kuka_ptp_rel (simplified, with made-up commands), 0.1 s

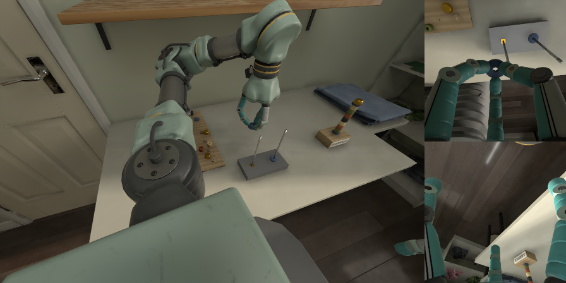R joints 116 18 -102 100 -97 99 138, 451 -34 227, 0 0 -100, 0 100 0, 142, tips 0 -82 147, 71 41 147, -71 41 147. L joints 95 78 -66 127 -130 146 13, 321 386 234, 0 0 -100, 94 33 0, 17, tips 0 15 146, 15 -8 146, -15 -8 146. Torso joints 253. Base. Head 67 46. Camera 56 77 550, 26 64 -72, 92 -38 0

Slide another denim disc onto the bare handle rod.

R: PTP_REL {A1 0.05, A2 -0.03, A3 0.02, A4 -0.01, A5 0.03, A6 0.04, A7 0.01}
L: PTP_REL {A1 0.32, A2 -0.24, A3 -0.31, A4 -0.13, A5 0.15, A6 -0.12, A7 0.24}
L: GRIP(2.1)
